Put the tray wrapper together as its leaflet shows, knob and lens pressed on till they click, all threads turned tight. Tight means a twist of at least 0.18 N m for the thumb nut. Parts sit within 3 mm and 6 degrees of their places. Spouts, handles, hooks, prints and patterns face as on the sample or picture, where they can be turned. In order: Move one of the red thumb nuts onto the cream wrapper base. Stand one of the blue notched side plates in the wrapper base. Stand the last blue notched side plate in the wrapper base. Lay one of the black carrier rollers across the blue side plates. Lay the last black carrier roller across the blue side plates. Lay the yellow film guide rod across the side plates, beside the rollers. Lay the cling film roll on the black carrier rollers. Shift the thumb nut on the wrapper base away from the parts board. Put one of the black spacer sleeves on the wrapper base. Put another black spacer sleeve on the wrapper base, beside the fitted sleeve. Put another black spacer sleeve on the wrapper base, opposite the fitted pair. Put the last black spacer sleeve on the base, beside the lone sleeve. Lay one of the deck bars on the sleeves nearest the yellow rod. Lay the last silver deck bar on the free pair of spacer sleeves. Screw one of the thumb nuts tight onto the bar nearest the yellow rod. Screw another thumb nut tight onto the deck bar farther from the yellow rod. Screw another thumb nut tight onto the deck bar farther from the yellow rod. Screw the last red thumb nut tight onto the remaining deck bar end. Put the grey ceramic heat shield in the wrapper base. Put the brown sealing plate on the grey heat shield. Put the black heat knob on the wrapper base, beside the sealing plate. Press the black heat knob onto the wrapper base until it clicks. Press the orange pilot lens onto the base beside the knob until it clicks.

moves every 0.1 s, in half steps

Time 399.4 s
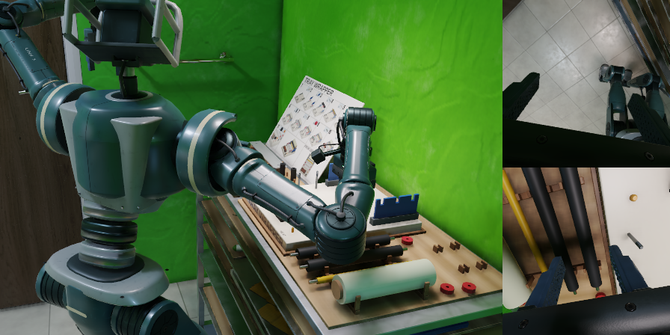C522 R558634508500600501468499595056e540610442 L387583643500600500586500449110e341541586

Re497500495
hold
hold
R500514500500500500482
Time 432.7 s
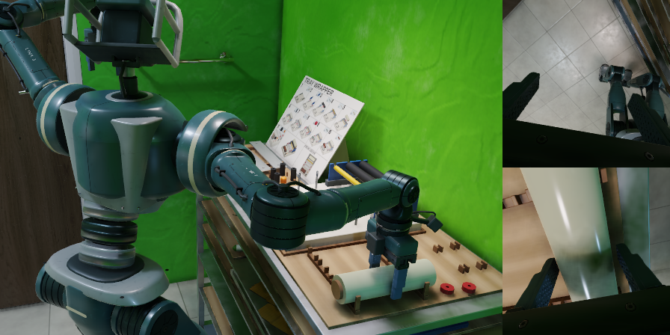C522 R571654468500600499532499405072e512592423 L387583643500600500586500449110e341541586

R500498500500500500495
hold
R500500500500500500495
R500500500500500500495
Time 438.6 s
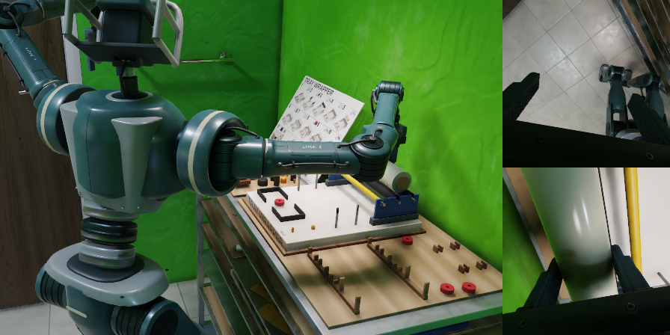C522 R591632569500600499405500468058e563596502 L388583643500600500586500449110e341541585

R500506500
R500504500
hold
hold
R500500500500500500513
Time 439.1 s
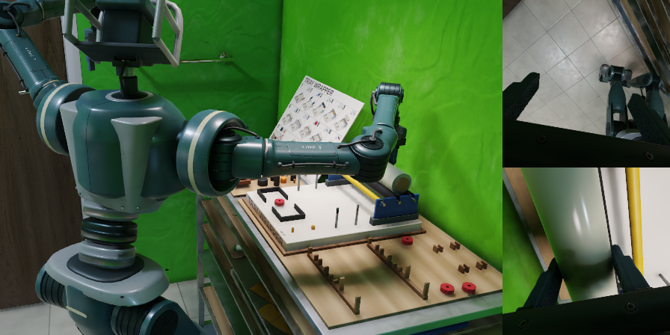C522 R591633569500600499405500468058e563597502 L388583643500600500586500449110e341541585

hold
hold
hold
hold
hold
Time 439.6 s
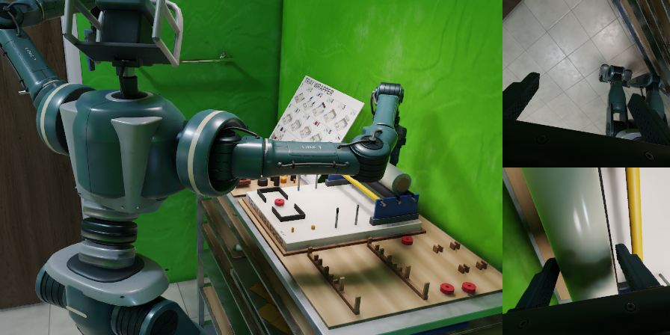C522 R591633569500600499405500468071e563597502 L388583643500600500586500449110e341541585

R498488501
R498470501
R499444498
R492426497500498500500e498462505
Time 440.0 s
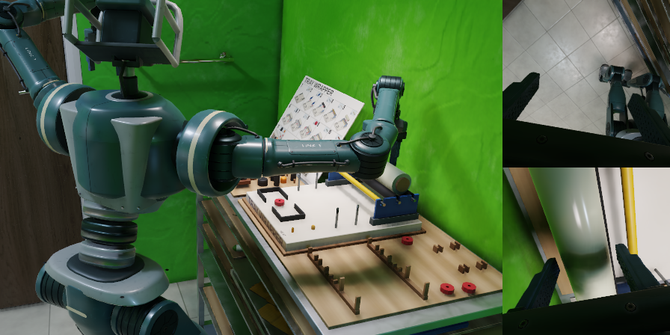C522 R590627569500600500405500468071e563595503 L388583643500600500586500449110e341541585

R469426495501488502500e498454490
R440444490503478505495e498458472
R422480484503472507500e499474456
R412512481503468507500e501496455
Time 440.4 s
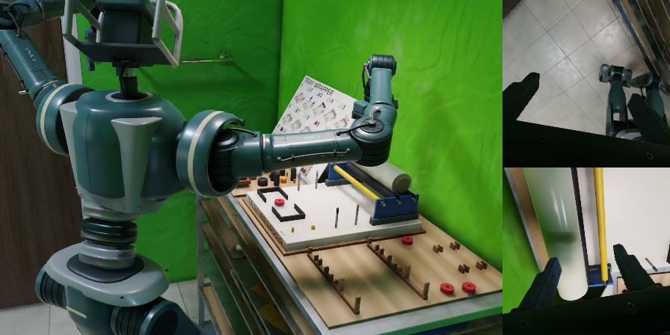C522 R579615567497600501411498455066e563586498 L387583643500600500586500449110e341541585

R407536481503466507495e501514455
R406546482506464508500
R406548482506464508495
R406546482506466508500
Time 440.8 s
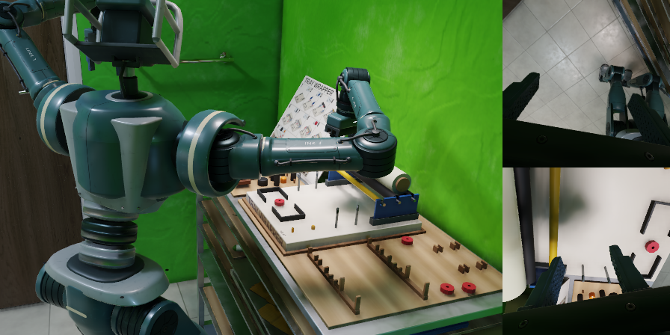C522 R561623564493600503423497436056e563590489 L388583643500600500586500449110e341541585

R406546482506466508495
R406548484506466508500
R408546483508466507495
R410544482508466507500
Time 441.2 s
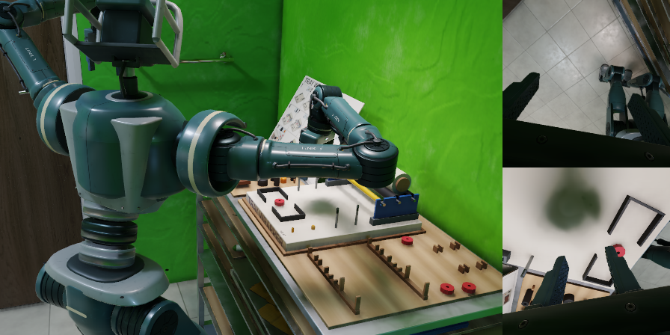C522 R539634560486599506445497417046e563593484 L388583643500600500586500449110e341541585

R422538484507470506495
R435532488507476506500
R455522492504484505500
R473514495504490503500
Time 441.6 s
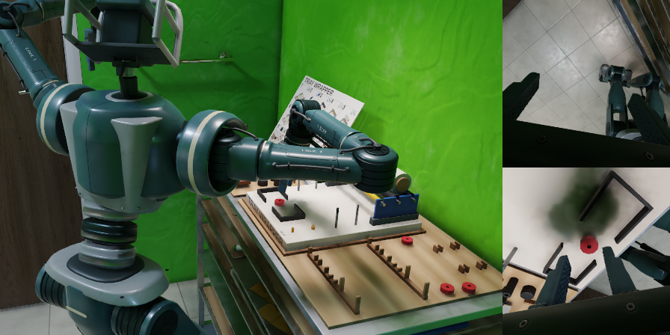C522 R525640557482598507460499408041e563595484 L388583643500600500586500449110e341541585

R488506497
hold
hold
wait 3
R501502502
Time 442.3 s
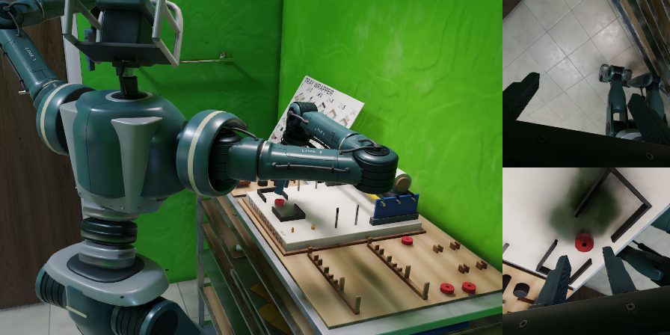C522 R523642556481598508463500407041e563595483 L388583643500600500586500449110e341541585

hold
hold
hold
R496508502
R495520504
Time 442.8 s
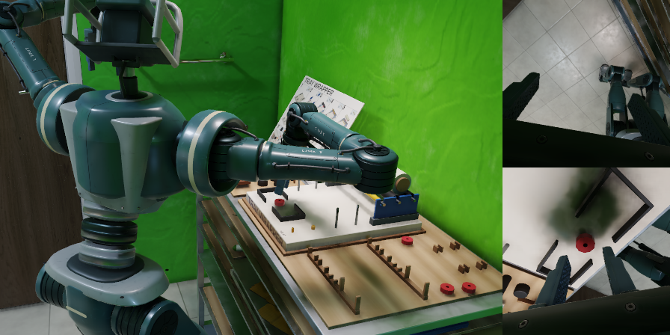C522 R523642557481598508463500407041e563596484 L388583643500600500586500449110e341541585

R495532504
R496536502
R498530501500498500500
R500522500
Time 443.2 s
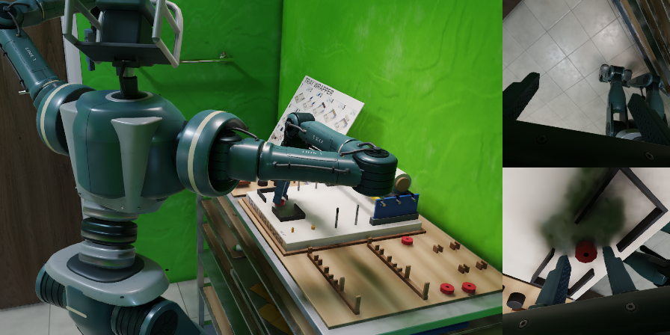C522 R522649557481598508463500407041e563598484 L388583643500600500586500449110e341541585

R502516499
R502514499
hold
hold
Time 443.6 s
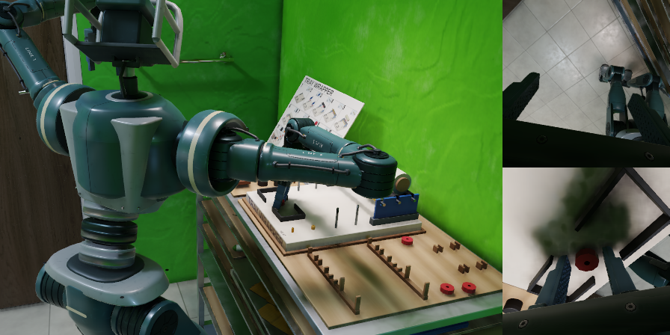C522 R522652557481598508464500407041e563599484 L388583643500600500586500449110e341541585

R500500500500500500475
hold
hold
hold
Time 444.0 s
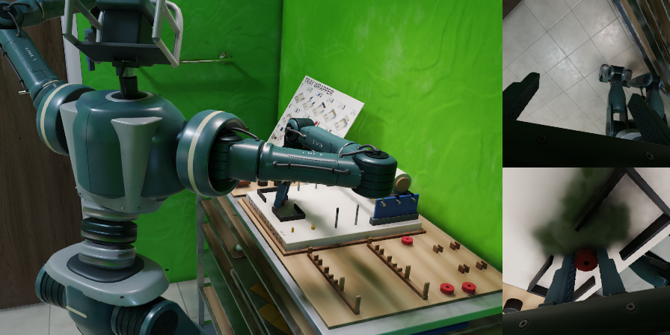C522 R522652557481598508464500407027e563599484 L388583643500600500586500449110e341541585

hold
hold
R500488500
R501478497
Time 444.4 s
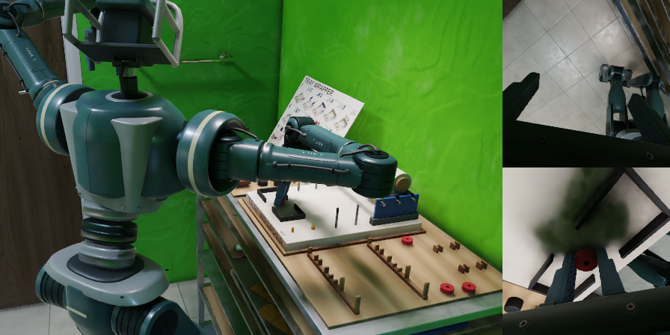C522 R522651557481598508464500407026e563598484 L388583643500600500586500449110e341541585

R505472482500498500500
R513472465500496500500
R516484455500494500500
R517498452498494501500
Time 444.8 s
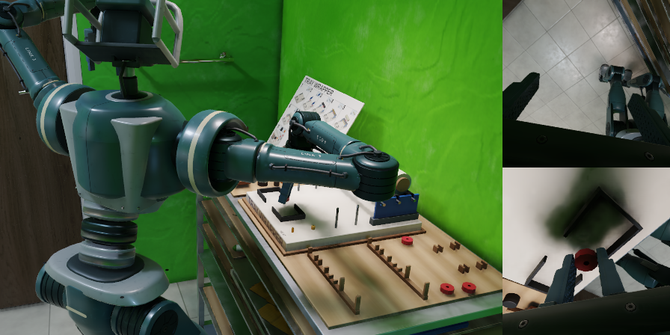C522 R525646549480598507467500406026e561597477 L388583643500600500586500449110e341541585

R513504461498496501500
R509504476
R504504489499498498500
hold
